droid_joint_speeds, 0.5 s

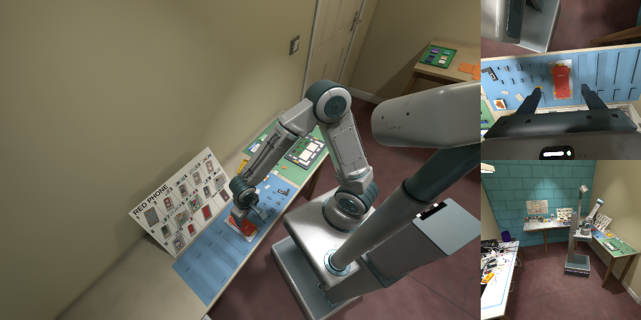R joints -21 25 54 124 -29 45 71, 215 365 165, 0 0 -100, -40 92 0, 80. Torso joints 531. Base. Camera -121 480 985, 58 -21 -79, -43 -90 -8

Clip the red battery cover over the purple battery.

done
